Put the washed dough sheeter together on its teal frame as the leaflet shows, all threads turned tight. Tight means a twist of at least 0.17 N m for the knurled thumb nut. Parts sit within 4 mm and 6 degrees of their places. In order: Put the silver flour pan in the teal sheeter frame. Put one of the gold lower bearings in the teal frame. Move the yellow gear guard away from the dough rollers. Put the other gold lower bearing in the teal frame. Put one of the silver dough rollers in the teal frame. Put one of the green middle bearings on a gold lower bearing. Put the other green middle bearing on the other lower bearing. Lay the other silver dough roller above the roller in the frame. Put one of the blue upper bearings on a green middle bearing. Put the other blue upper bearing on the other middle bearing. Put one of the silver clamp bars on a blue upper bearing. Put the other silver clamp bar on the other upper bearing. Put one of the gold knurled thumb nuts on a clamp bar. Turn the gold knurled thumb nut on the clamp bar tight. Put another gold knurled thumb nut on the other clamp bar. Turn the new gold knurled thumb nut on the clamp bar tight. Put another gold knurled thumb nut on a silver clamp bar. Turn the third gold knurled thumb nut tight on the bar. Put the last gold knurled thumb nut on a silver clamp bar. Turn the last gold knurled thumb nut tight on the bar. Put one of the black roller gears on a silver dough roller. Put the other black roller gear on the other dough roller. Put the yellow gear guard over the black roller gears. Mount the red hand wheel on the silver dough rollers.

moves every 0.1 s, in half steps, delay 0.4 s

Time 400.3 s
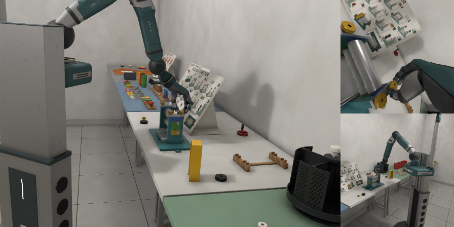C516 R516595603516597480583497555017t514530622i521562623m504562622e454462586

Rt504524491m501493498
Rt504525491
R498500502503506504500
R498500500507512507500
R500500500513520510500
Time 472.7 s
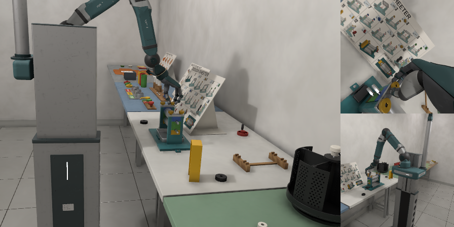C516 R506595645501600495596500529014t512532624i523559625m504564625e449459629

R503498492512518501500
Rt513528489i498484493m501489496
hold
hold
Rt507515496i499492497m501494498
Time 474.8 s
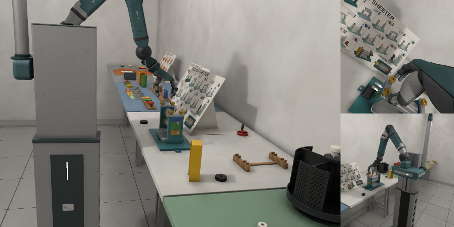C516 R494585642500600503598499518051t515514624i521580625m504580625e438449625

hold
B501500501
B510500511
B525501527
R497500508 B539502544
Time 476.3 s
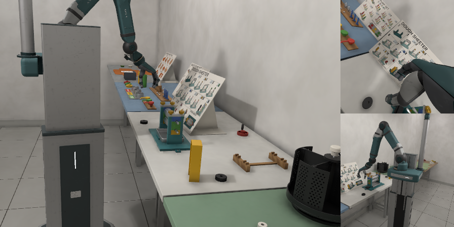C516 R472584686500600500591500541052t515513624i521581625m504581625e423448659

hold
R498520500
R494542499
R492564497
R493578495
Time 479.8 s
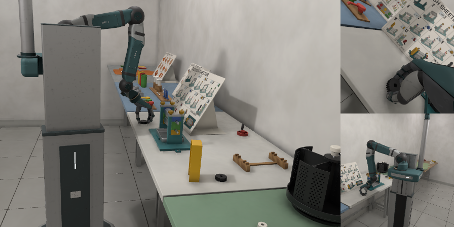C516 R469634684500600500591500541036t515520624i521571626m504570626e453493673

Rt501521495i499487497m500493498
Rt502521495
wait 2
R500478500
R502458498498498498500
R510462497493490493500
R521480496487480488500
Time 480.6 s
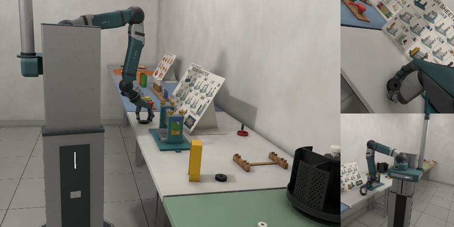C516 R469634684500600500591500541033t515522624i521570625m504570625e453493673

R527494497484476484500
R531498496484476482500
R529500495482476482500
R529500495482474482500
R531498494480476479500
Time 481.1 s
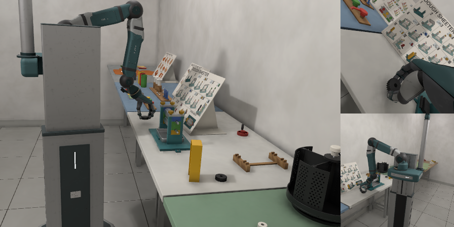C516 R472627683507600494586497550033t515522624i521570625m504570625e451487671

R531498494480476481500
R531498494480476481500
R531498494480478481500
R531496492480478481500
R531496492478478479500
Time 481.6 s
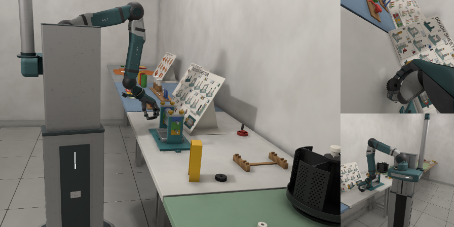C516 R481626682527594481571494570033t515522624i521570625m504570625e452489670

R531496494478478479500
R531494494478478481500
R531492494476480481500
R529492491476480481500
R529492491476480481500
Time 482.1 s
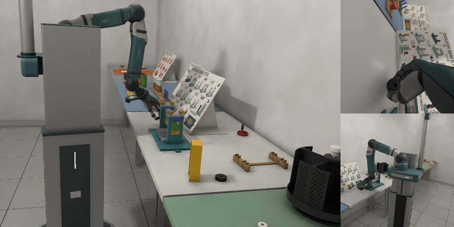C516 R490625679549583471553498585033t515522624i521570625m504570625e454492669

R531492494476482481500
R531490494476482481500
R529488493474482481500
R529488493474482481500
R529490493474484481500
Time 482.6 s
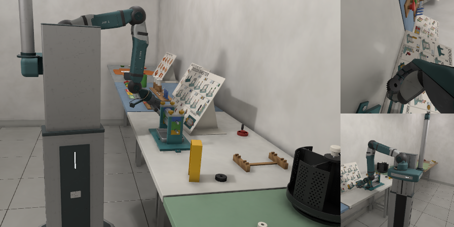C516 R500622677568565466536510593033t515522624i521570625m504570625e455494667

R529488493474484481500
R527486493474486481500
R527486493474486481500
R527486493472486481500
R527486493472486481500
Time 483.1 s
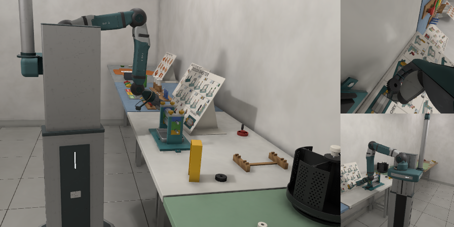C516 R509619676584542466524528593033t515522624i521570625m504570625e456497666

R525486495472488481500
R523486495474488481500
R521486494476490483500
R517488496481492488500
R510492497487494492500
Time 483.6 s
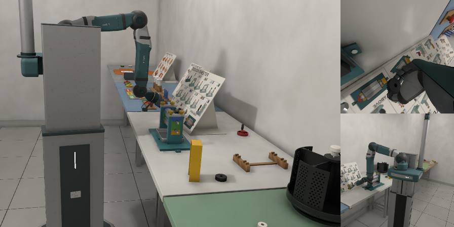C516 R517614674594518470519547586033t515522624i521570625m504570625e457499665

R506496499493498495500
hold
hold
R498500500500500500500
B501500500
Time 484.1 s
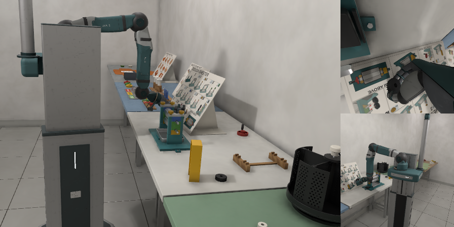C516 R521610674597501476519560578033t515522624i521570625m504570625e458501664

R500500500 B509500500
B523500500
B537500495
B548499491
B553499492
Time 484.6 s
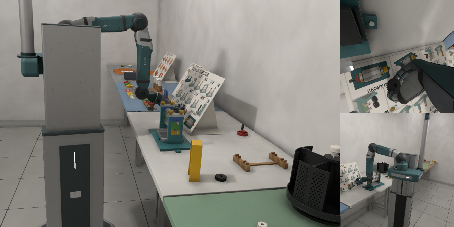C516 R521610676597501477518560578033t515522624i521570625m504570625e457501666

B553499495
B548499496
B538499496
B524499496
B510499496
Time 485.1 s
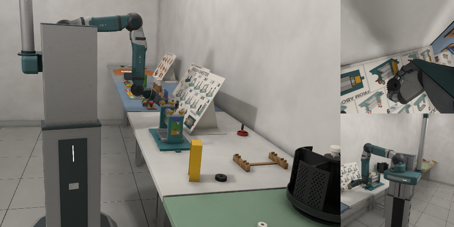C516 R510610700597501477518560578033t515522624i521570625m504570625e447501689

B505499493
B510498487
B518498477
R497500506 B525498468
R500500500 B532498459
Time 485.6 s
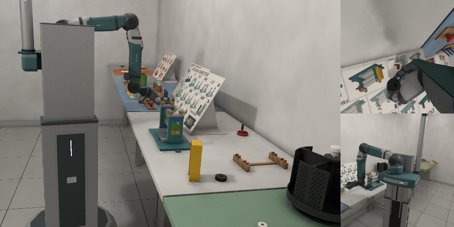C516 R507610708597501475519560578033t515522624i521570625m504570625e443501699

B538497451
R500500500 B543496444
B547496438
R500500500 B551496434
B555495430
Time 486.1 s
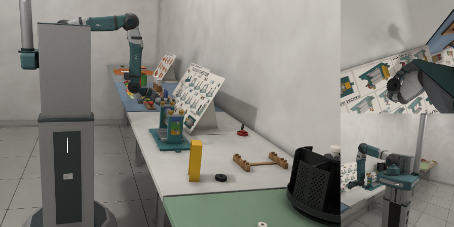C516 R507610702592501462530560574033t515522624i521570625m504570625e443501702

B558495426
R500500500 B559495424
B559495423
B559495423
R500500498500500500500 B559495424
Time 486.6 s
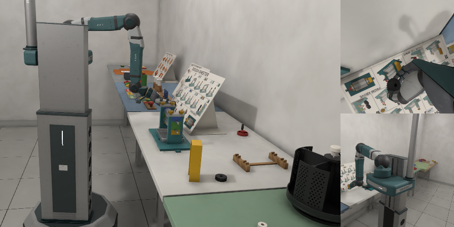C516 R506610691579500438549560563033t515522624i521570625m504570625e445501708

R500500500 B557495426
B554495430
B550496435
B546496442
R500500500 B541497448
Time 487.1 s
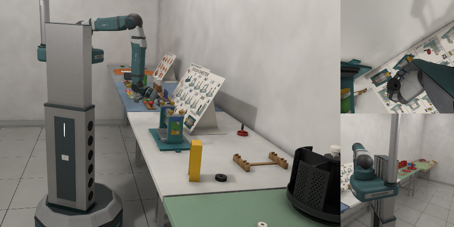C516 R502610681557500418566560545033t515522624i521570625m504570625e448501715

R502500500 B536497456
B529498465
B523499475
R498500500 B517499484
R500500502 B510499491
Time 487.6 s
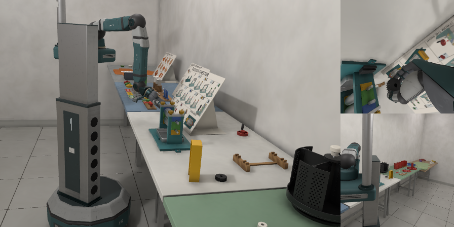C516 R496610673536500407574560529033t515522624i521570625m504570625e452501719

hold
hold
hold
hold
hold
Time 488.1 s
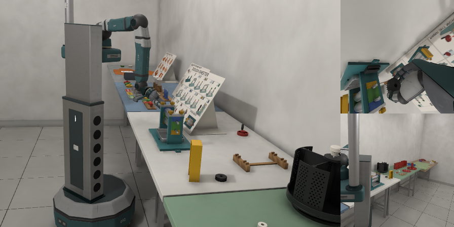C516 R496610673531500405576560525033t515522624i521570625m504570625e454501721

R500500500500500500500
hold
hold
hold
R502510484500502500500
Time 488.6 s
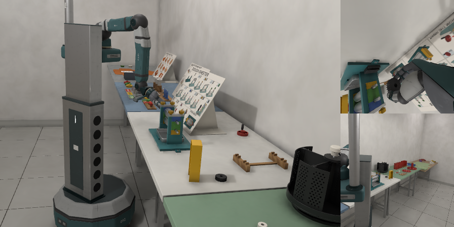C516 R495610672530501405576560525033t515522624i521570625m504570625e454501721

R502522466500504500500
R502528454500506500500
R502530448502508500500
R504522452502506500500
R506510465500504500500
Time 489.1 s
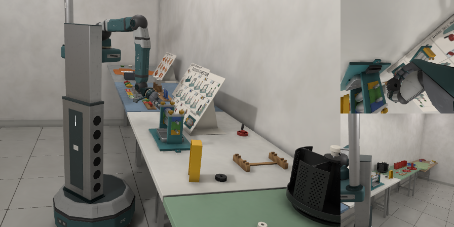C516 R495613668529500404576560523033t515522624i521570625m504570625e453504719

R504502480
hold
hold
hold
hold
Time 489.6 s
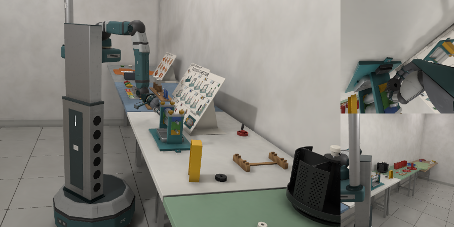C516 R496617658524501403577560520033t515522624i521570625m504570625e451510716

hold
R502500500
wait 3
R500500498
R501500494
R501500490500502498500
R503500488
R503500490
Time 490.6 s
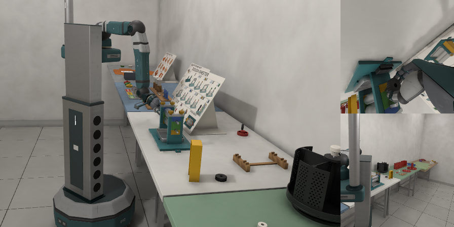C516 R497617658524501403577560520033t515522624i521570625m504570625e451510716

R503500490
R503500490
R503500490500500500500
R503500490
R503500490
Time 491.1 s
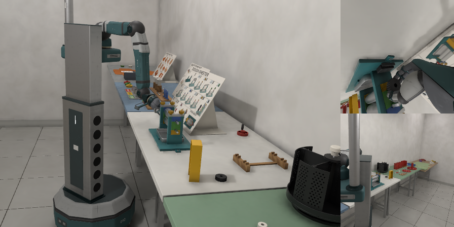C516 R497617655523501403578559519033t515522624i521570625m504570625e451511715

R503500488500500502500
R501500488
R501500492
hold
hold
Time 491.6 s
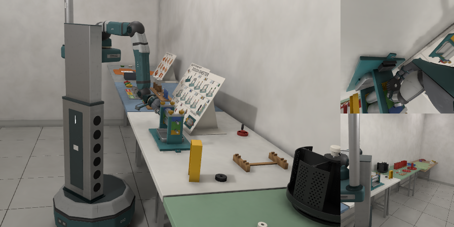C516 R498617652522500403578560518033t515522624i521570625m504570625e450511715

R500500498t501516497i499490498m501495499
Rt500505499i500497499m500498499
Rt500499500i500501500m500501500
R500500502500500498500t500497500i500503500m500503500
Rt500495500i500505500m500505500
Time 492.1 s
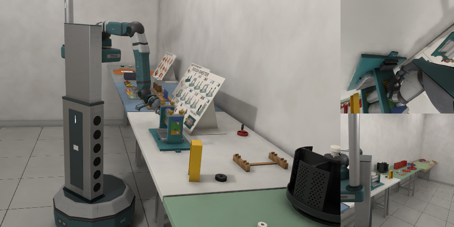C516 R499617651522500402578560518033t515522624i521570625m504570625e450512715

R497500506t500491500i500510500m500510500
R493500523500498500500t500494500i500507500m500508500
R491498543502498498500
R490494547511500493500
R491490543519504490500
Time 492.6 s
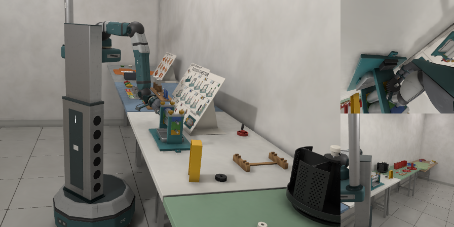C516 R498617651522500402578560518046t515516624i521577625m504576625e450512715

R492490535526508487500
R496486530528510485500
R496486530530512484500
R496486530530514484500
R497484528530514486500
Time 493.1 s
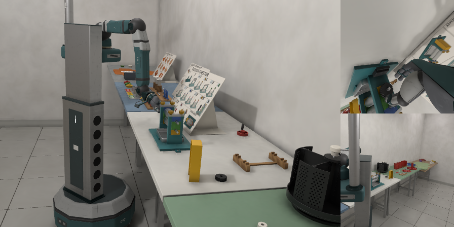C516 R496616662520512403583551524053t515513624i521581625m504581625e452505718

R497482528530514486500
R496482530530514486500
R496482532530514487500
R494482532530516487500
R494482532530516487500
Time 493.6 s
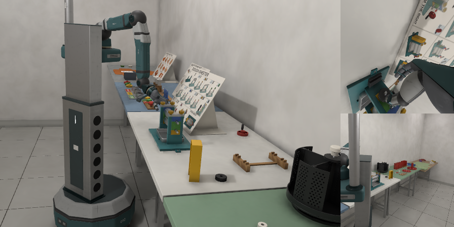C516 R494613671512537408592531524053t515513624i521581625m504581625e452494721

R494482532530516487500
R494480532530518487500
R496478532528518487500
R496478534527518489500
R494478534529518489500
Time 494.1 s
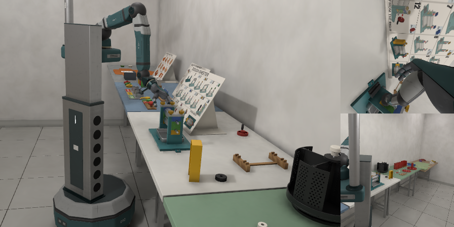C516 R493609680505560420598513516053t515513624i521581625m504581625e450483725

R494478534529520489500
R494476534527520489500
R494476534527520491500
R494474534527520491500
R494472534527522491500
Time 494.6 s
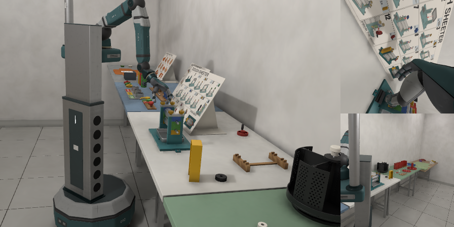C516 R491604690500579439600500500053t515513624i521581625m504581625e448473730

R494472534527522491500
R494472534527522491500
R492472533527524493500
R492470531527524493500
R494470532525524493500
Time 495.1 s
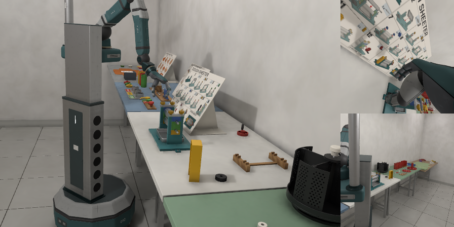C516 R489597700498592462598494479053t515513624i521581625m504581625e444463736

R494470532525524495500
R494472530525524495500
R493472527521522496500
R493478521516516498500
R498484516512512497500
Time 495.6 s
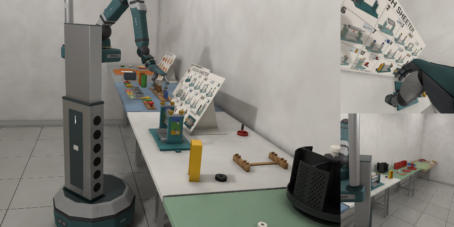C516 R487589710498599486590495456053t515513624i521581625m504581625e438454743

R499492508
R500498502502502500500
hold
hold
B500500501
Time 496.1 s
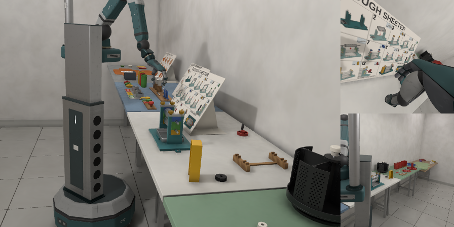C516 R486584715500600500582500443053t515513624i521581625m504581625e433449747

B500500506
B500500515
B499500526
R500500502 B499500537
B500500546
B501500554
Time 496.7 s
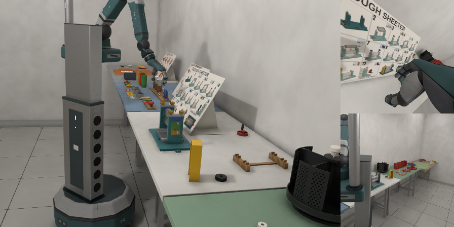C516 R486584717500600500583500444053t515513624i521581625m504581625e434449748

B501500562
R500500502 B500500569
B500500574
B501500576
B501500578
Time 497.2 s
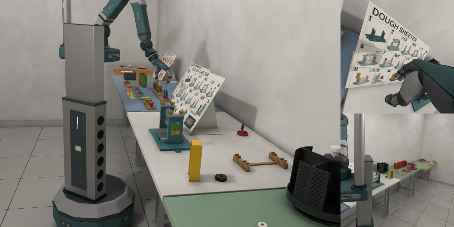C516 R493584735500600500591500459053t515513624i521581625m504581625e436449758

R502500502 B501500579
B501500577
B502500574
B501499571
B501499565
